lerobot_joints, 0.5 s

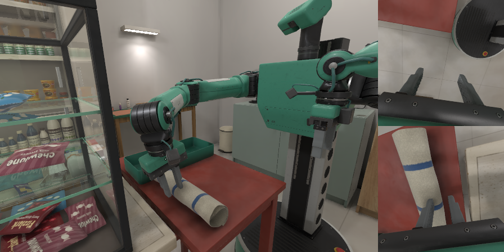R joints 88 6 -93 51 -80 95 -47, 703 -22 57, -22 1 -98, 97 4 -22, 29. L joints 116 54 -105 140 104 -82 -4, 367 198 151, 1 -1 -100, -100 -5 -1, 70. Torso joints 526. Camera 909 358 347, -55 -79 -26, -81 58 -3
{"right_j1.pos": 88.4, "right_j2.pos": 5.9, "right_j3.pos": -92.8, "right_j4.pos": 50.7, "right_j5.pos": -80.1, "right_j6.pos": 95.4, "right_j7.pos": -47.3, "right_grip.pos": 26, "left_j1.pos": 116.5, "left_j2.pos": 53.7, "left_j3.pos": -105.2, "left_j4.pos": 139.8, "left_j5.pos": 104.4, "left_j6.pos": -82.1, "left_j7.pos": -3.9, "left_grip.pos": 64, "t1.pos": 525.5}

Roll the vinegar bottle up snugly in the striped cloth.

{"right_j1.pos": 88.9, "right_j2.pos": 3.9, "right_j3.pos": -92.9, "right_j4.pos": 46.1, "right_j5.pos": -80.6, "right_j6.pos": 95.9, "right_j7.pos": -49.9, "right_grip.pos": 63, "left_j1.pos": 116.5, "left_j2.pos": 53.7, "left_j3.pos": -105.1, "left_j4.pos": 139.9, "left_j5.pos": 104.5, "left_j6.pos": -82.1, "left_j7.pos": -3.8, "left_grip.pos": 64, "t1.pos": 525.4}
